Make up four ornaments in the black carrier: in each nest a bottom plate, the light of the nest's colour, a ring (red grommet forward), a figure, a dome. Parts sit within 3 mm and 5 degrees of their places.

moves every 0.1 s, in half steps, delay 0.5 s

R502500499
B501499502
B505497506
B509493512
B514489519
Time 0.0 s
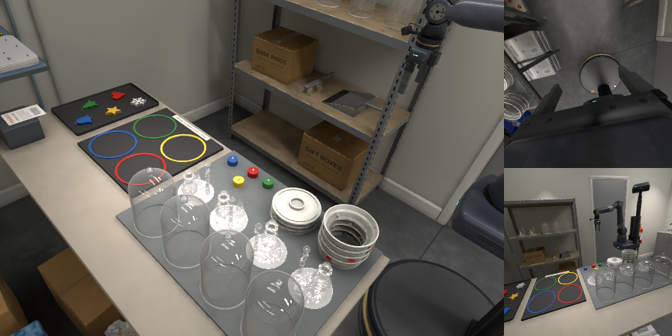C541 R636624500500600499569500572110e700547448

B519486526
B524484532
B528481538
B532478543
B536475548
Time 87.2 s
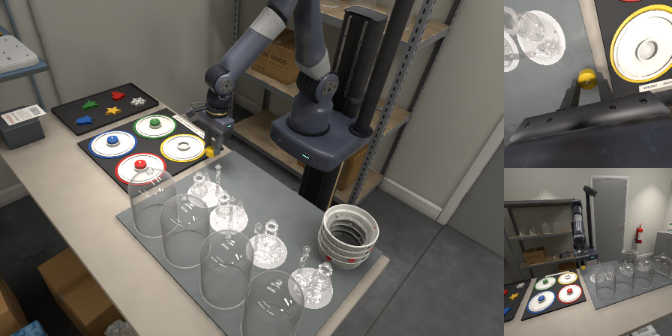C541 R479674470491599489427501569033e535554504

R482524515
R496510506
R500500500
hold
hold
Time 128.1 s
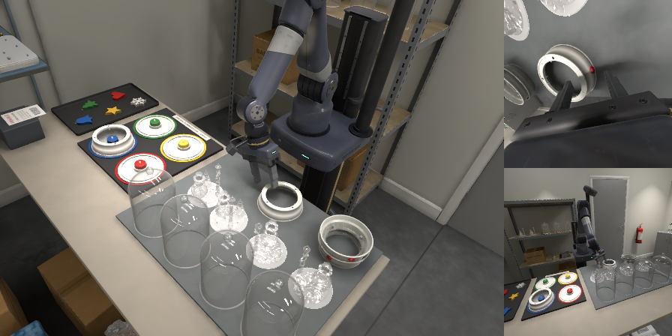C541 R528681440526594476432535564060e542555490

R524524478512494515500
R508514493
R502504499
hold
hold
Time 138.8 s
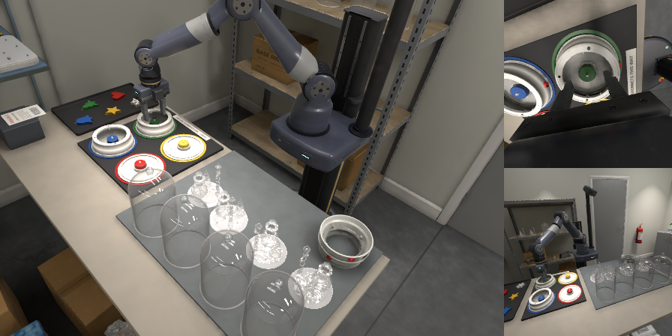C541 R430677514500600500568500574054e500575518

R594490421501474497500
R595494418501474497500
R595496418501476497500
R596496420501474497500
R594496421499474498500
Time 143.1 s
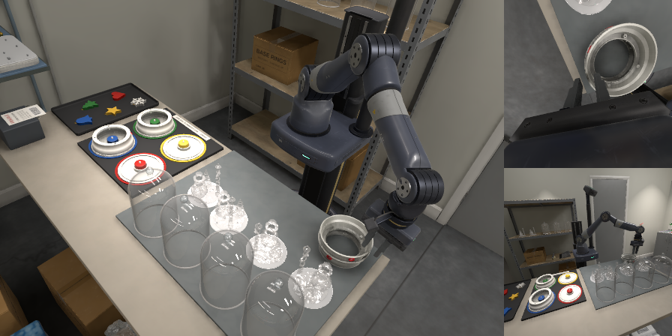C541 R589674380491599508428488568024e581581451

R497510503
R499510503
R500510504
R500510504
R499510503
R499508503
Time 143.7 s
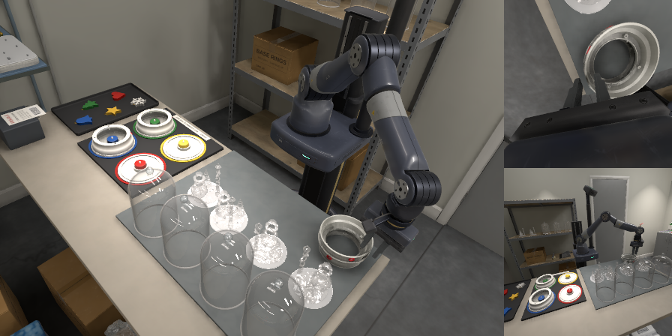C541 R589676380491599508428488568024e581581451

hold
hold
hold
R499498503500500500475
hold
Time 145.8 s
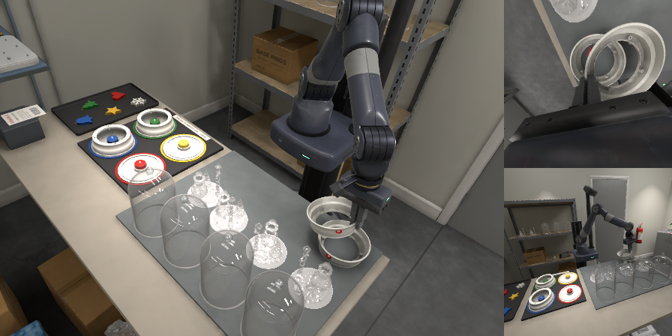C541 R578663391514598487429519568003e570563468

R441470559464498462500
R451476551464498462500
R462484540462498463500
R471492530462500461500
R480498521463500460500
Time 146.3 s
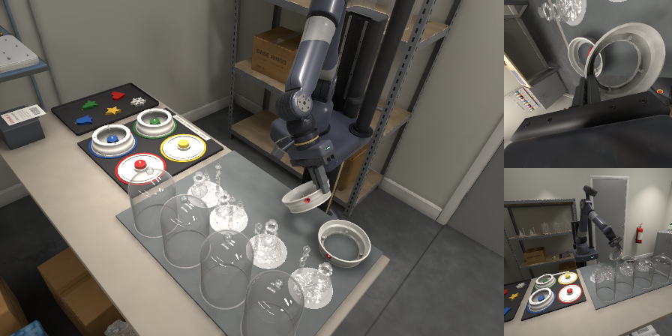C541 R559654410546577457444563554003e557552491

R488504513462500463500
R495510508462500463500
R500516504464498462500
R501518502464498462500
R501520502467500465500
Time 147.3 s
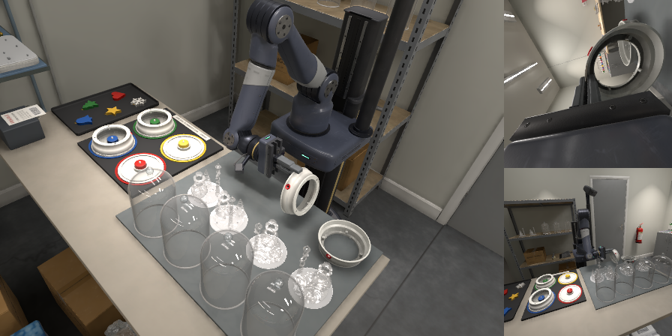C541 R546654422572485432511599490003e516580473

R490496512505500509500
R488500513512500515518
R489506515518500519500
R487510516523500521511
R486514514525500525500
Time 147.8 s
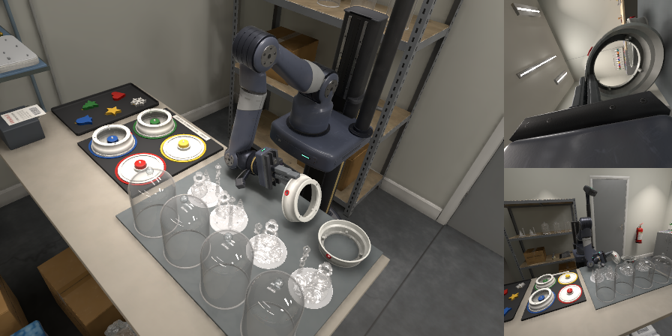C541 R545658422570473434520596481003e511590467

R488518513525500527511
R488522513525500527500
R490526512525500527510
R492530512525500527500
R491532510525500527508
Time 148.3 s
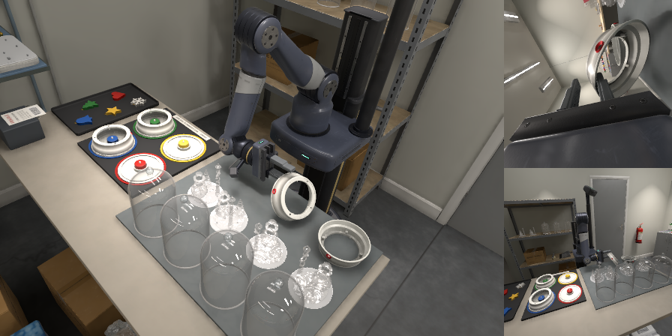C541 R542660426572498431502600498034e513579478

R491536510525500527500
R491540510525500527500
R491540510525500527500
R493536509525500527500
R493532509527500526500
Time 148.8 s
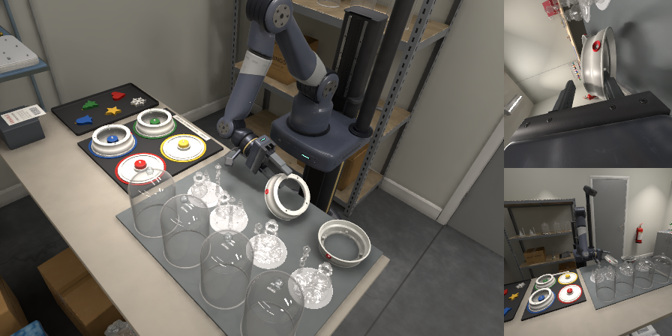C541 R539667429569529434479596520057e518571483

R494530507525500527500
R494528507525500525500
R493522509522500524500
R488514513522500524500
R487508516522500524500
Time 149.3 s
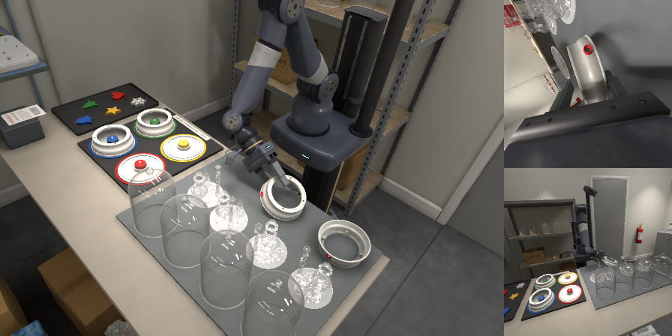C541 R536678431557562446455578543060e527564485

R485506517522500524500
R483506517521500522500
R482506515518500519500
R482504515511500513500
R483500517507500506500
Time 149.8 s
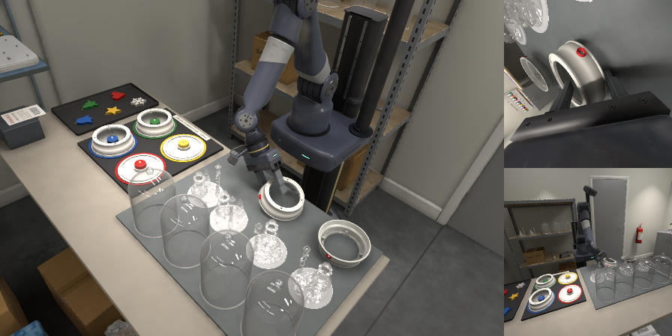C541 R534684433542582460441557556060e534561485

R486494518
R488482513
R493478509
R496486506
hold
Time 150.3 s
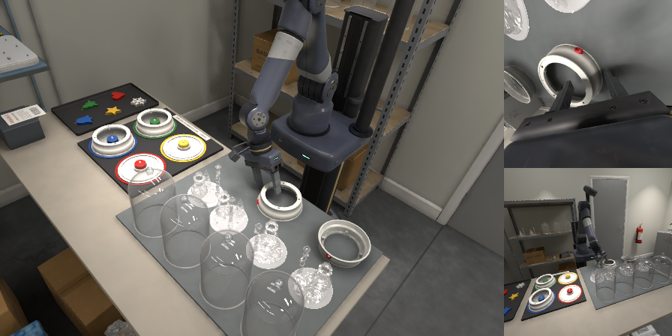C541 R530685437527593474433538564060e539558486

hold
hold
hold
hold
R502500499
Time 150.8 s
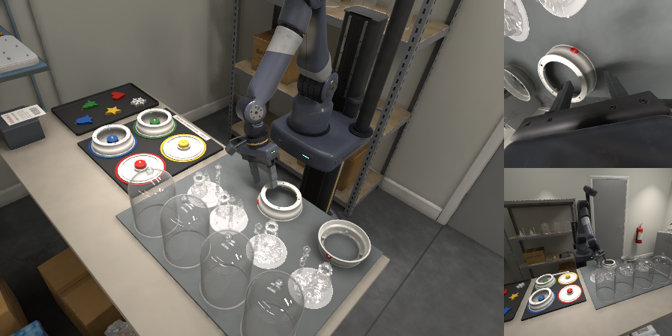C541 R527682440527593474433537564060e540556489

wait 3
R498480501504514505500
R501462497511530511500
R514458486518542514500
R526468473523548515500
R535486463527554513500
R542508458528556513500
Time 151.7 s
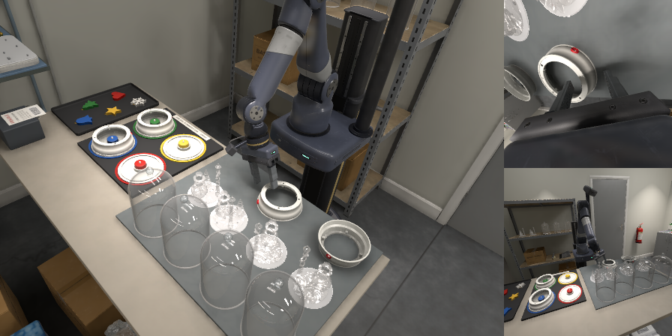C541 R527682440526593475434537565060e540556489

R538522466525550510500
R526524479519540505500
R514518491511524502500
R506508498504510499500
hold
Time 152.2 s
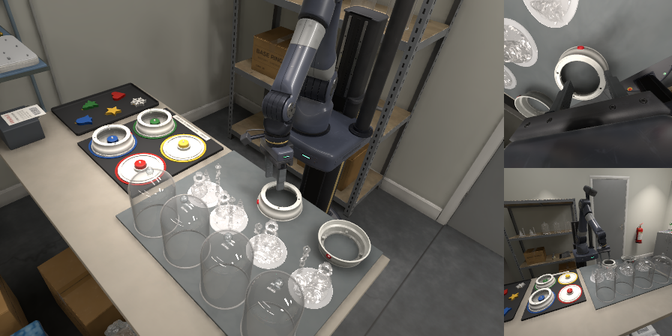C541 R534675433505599488464513592060e552552491

hold
hold
R499500503
R499504503
R499508503
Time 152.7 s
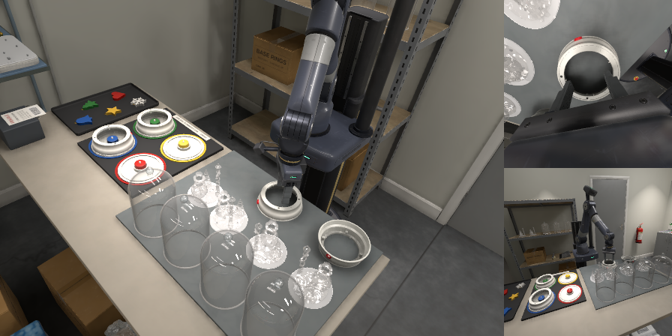C541 R539679429500600500488500599060e555556481

R498510505500498500500
R498510505
R499510503
R500510500
R501510502
R499510503
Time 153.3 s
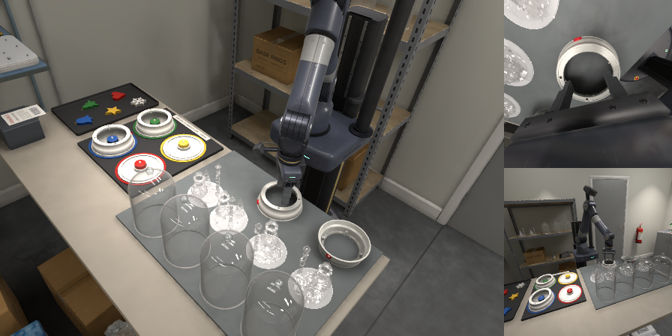C541 R539680429500600500488500599060e555557480

R499510503
R498508501500500500520
hold
R501498502
hold
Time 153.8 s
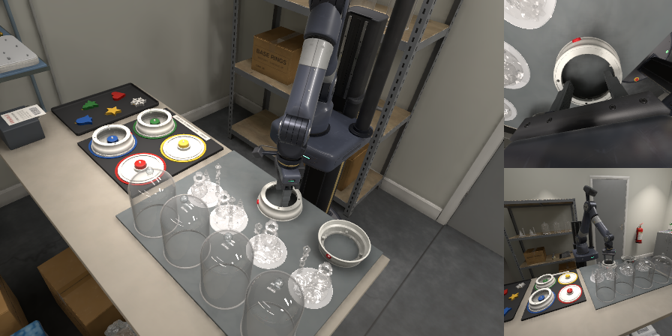C541 R538683429500600500487500599060e554558478

hold
hold
hold
hold
hold
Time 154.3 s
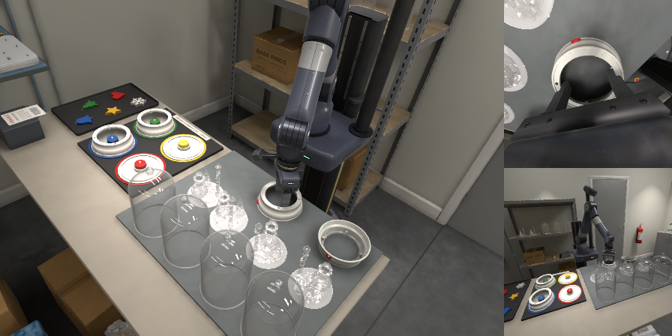C541 R538685429500600500487500599071e554559477

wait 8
R498488501
R498476501498502501500
R499458503498514501500
R496438506500526500500
R483412506500540500500
R468396510500550500500
R448396516500554500500
R431408520500554500500
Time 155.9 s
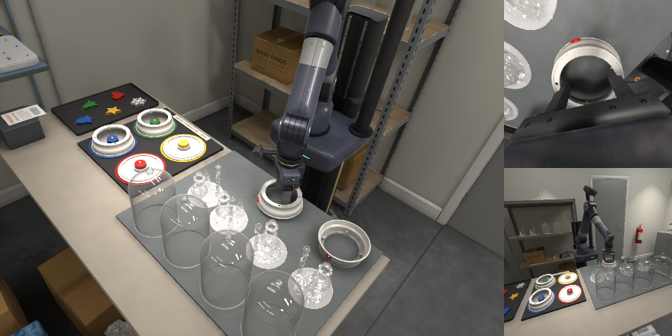C541 R538681429500600500489500599072e554557479

R413424525500554500500
R399442528500554500500
R391460529500554500500
R388472532500554500500
R384484534500556500500
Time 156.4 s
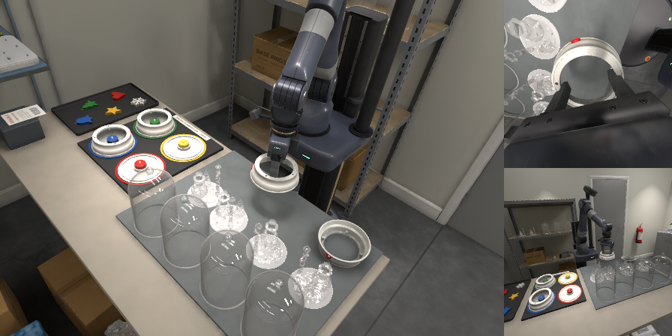C541 R530657431500600500531501595072e557550494

R384492532500554500500
R382496533501554502500
R382498533501554502500
R384500532501554502500
R384504532500554500500
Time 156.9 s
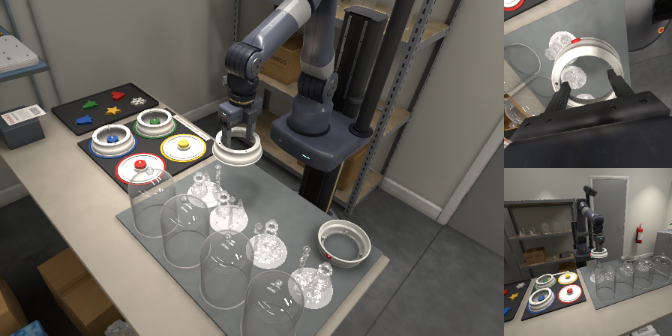C541 R501644439500600499574500567072e550550499

R386512531500556500500
R387522530501554502500
R392538531501554502500
R400556530501554502500
R415576524499556503500
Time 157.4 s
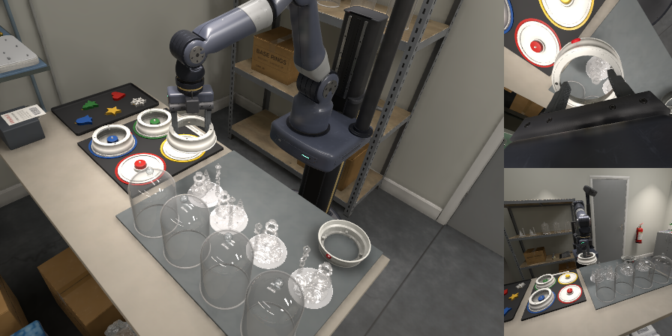C541 R469643447500600500598500521072e534556495

R432590518499554503500
R454600513501552502500
R473598508501548502500
R488578502499536503500
R496552501498524501500
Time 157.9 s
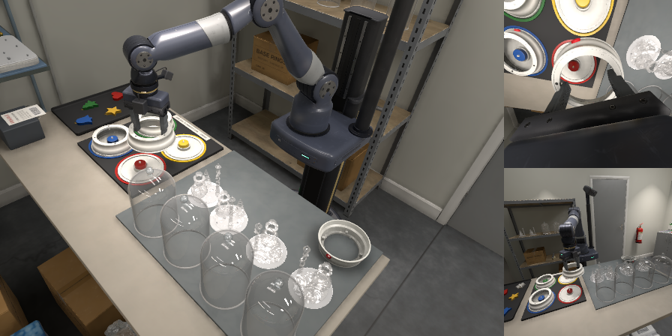C541 R440654454501600500595500470072e513570492

R501524502
R503506501
R502498499501500502500
hold
R503498501500500500500
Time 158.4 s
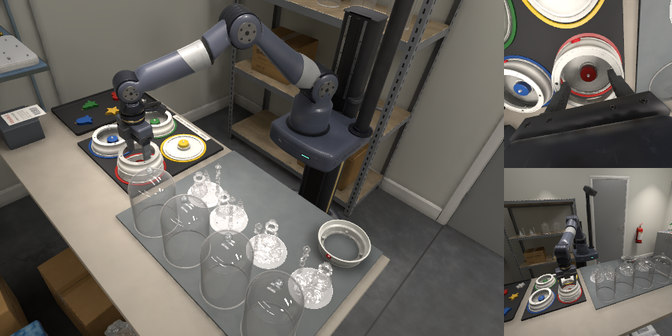C541 R430678456500600500574500433072e500585490

hold
hold
hold
hold
hold
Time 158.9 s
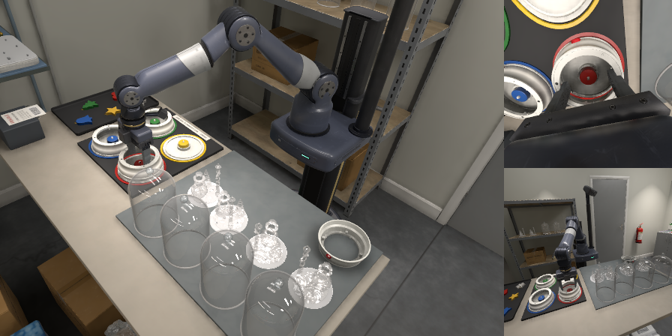C541 R430680456500600500572500431072e499586489

hold
hold
R503496501
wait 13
R500500500
R497502499500498500500
R497504499
R499506498
R502510499
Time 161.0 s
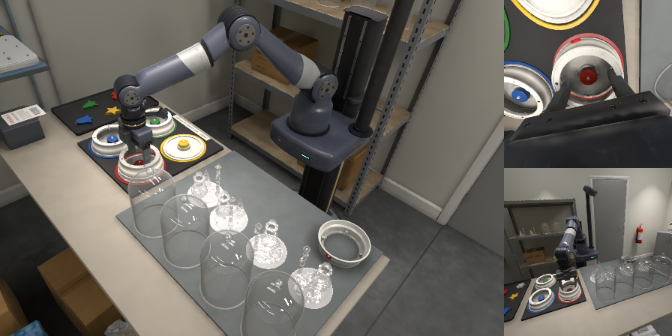C541 R430680456500600500572500431072e499586489

R503510501
R501508502
R501502502
hold
hold
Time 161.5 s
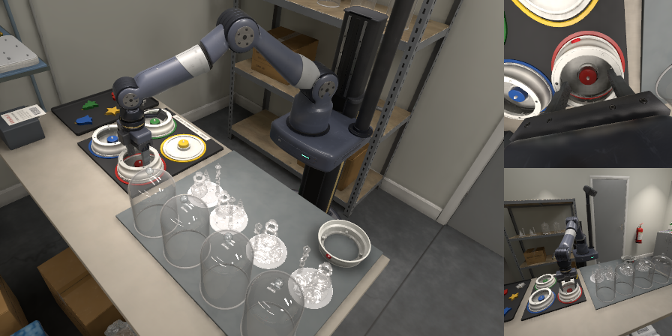C541 R430682456500600500573500432072e499588489

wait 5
R503500501500500500490
hold
R501498502
hold
R501494502
R503476501
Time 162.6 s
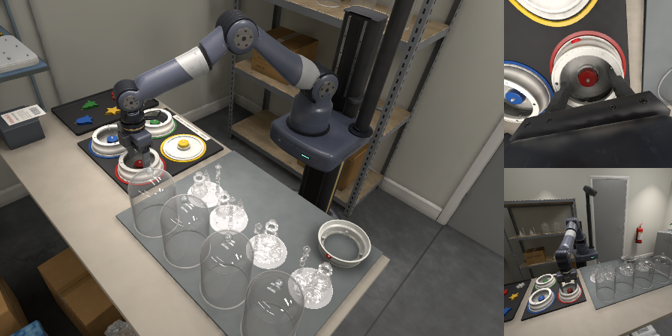C541 R430683456500600500573500432072e498588489

R503452501498496501462
R506428498498482501500
R511410496500464500500
R527396487499452498500
R546394480499448498500
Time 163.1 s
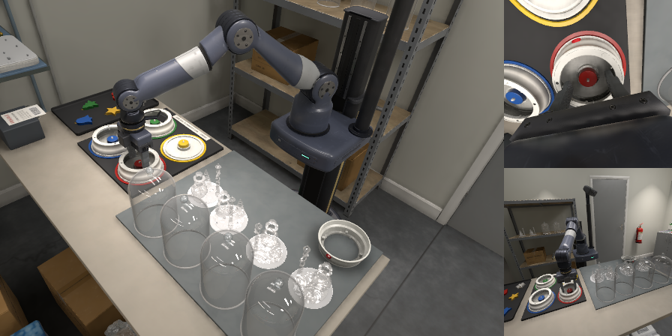C541 R430682456500600500573500432062e498588489

R570408469499446498500
R587432460501446497500
R601458451501446497500
R608478448501446497500
R611496449500446496500
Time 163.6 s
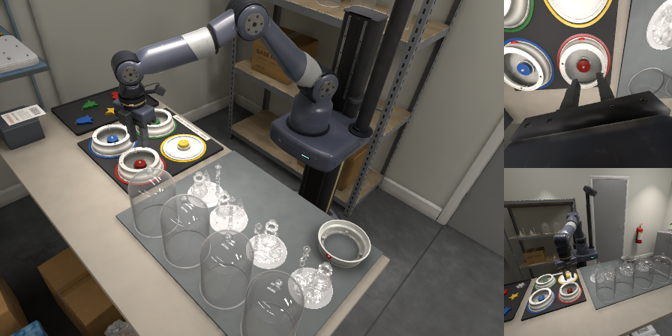C541 R434659454501600499589499455029e504579491

R609508450499446496500
R611514449499444496500
R611518449501446497500
R610520447501446497500
R607520448501446497500
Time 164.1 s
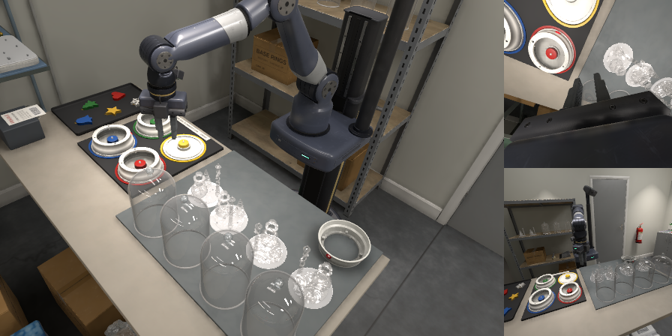C541 R462647440503600501599497510024e525563489

R609520450501446497500
R609520450501446497500
R609520450501446497500
R607520450501446497500
R609520450501446497500
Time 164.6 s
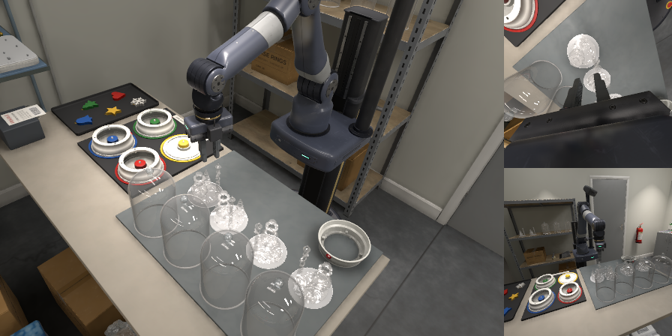C541 R493652426504600503581495559024e538559484

R609520450501446497500
R607520448502446499500
R607520448502446499500
R607520450502446499500
R607520450501446497500
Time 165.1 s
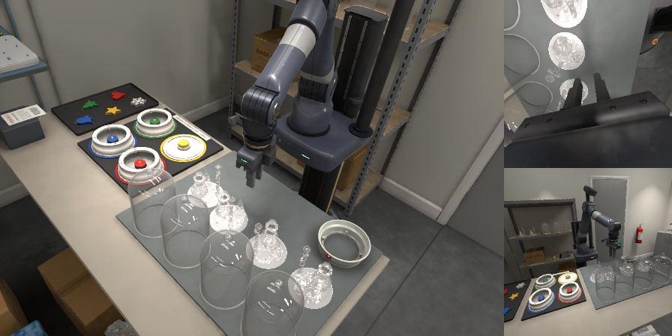C541 R519657414503600507546493589024e547559479

R608522448501446497500
R607524448502446499500
R605526451501446502500
R604528452500446500500
R596534455502448499500
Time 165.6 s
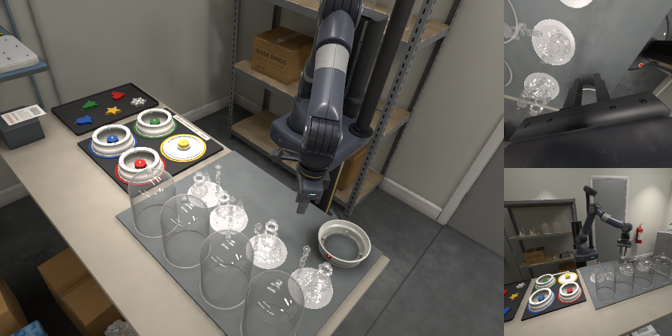C541 R552664398499600510491490599024e561565466

R585538459502452499500
R561538470500464500500
R535534485500476500500
R513520495500488500500
hold
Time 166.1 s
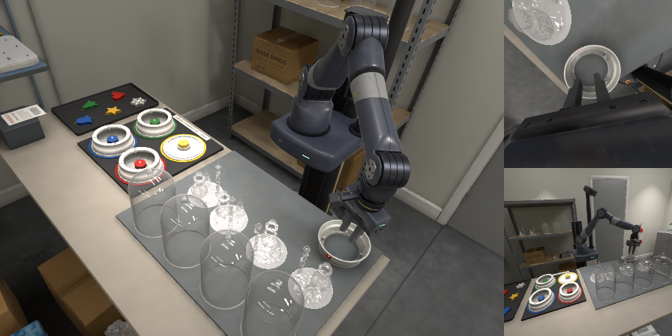C541 R578670386494599510447488584024e573573457

hold
hold
hold
hold
R496498501
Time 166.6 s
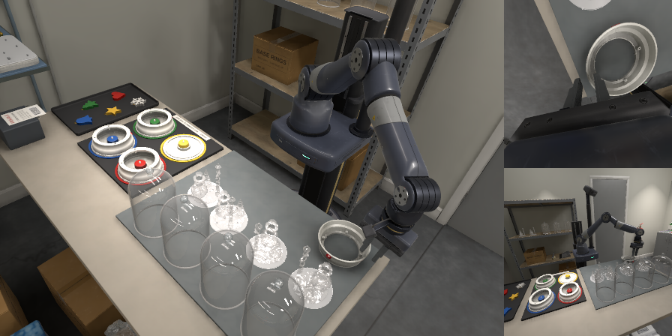C541 R590679380491599509428487568024e581583449

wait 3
R500502504
R498506505
R498508505
R498510505
R500510504
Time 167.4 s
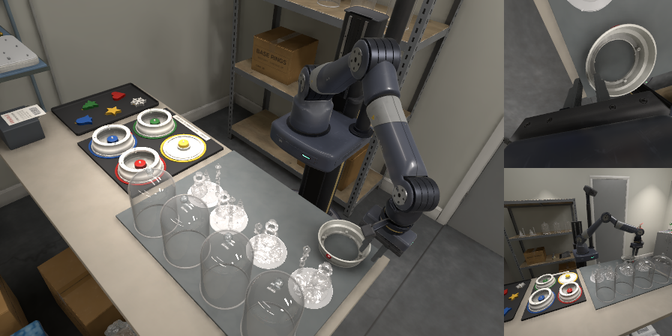C541 R589679380491599509428487568024e581583449

R499510503
R499510503
R497508503
R497508503
R499510503
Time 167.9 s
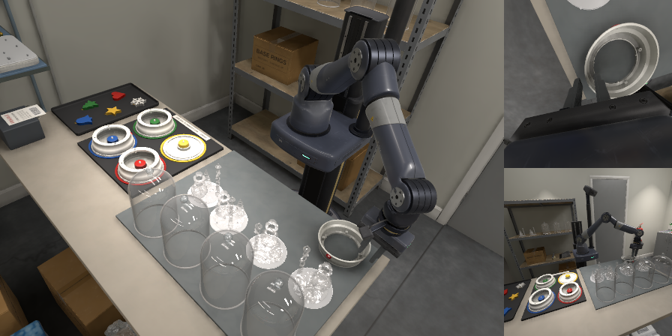C541 R589681381491599509428487568024e581583449

hold
hold
hold
R499498503498498501475
hold
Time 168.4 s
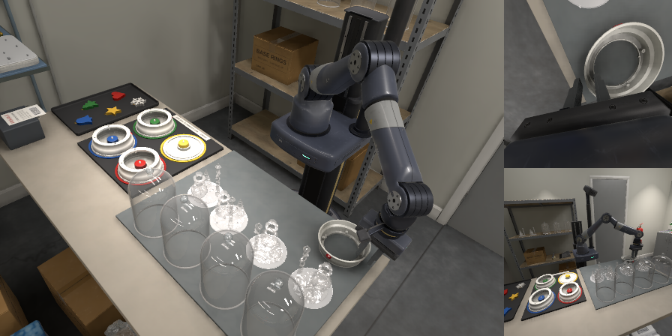C541 R589684381491599509428487569024e581584448

R499498503500500500500
hold
hold
hold
R501484504499500498500
R501456504
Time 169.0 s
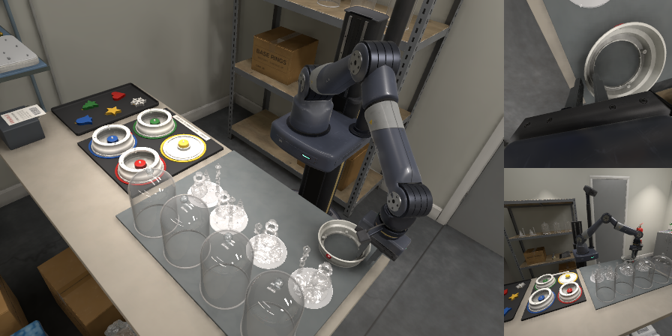C541 R589685381491599508428488568011e581585448

R489434515491500493500
R467430536479500480500
R448438554473500470500
R438450562467500465500
R434458564467500464500
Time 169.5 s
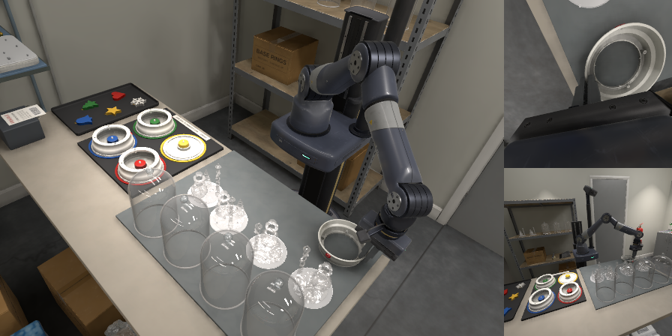C541 R589684381491599509428488568003e581584449

R433460566466500462500
R434460568464500462500
R432458569465500464500
R434458568465498464500
R437458565464498462500
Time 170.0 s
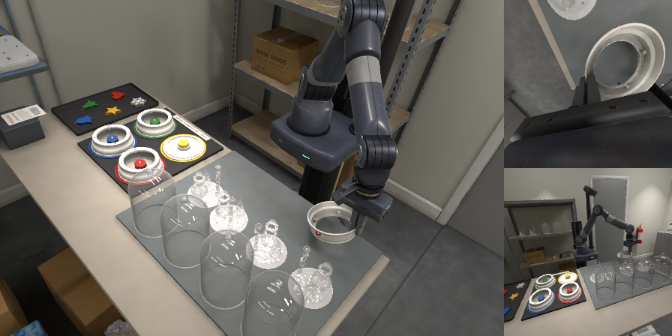C541 R579668391511599489428516568003e570563468

R443462558464498462500
R452470548464498462500
R463480538463500460500
R471488530462500461500
R480498521462498461500
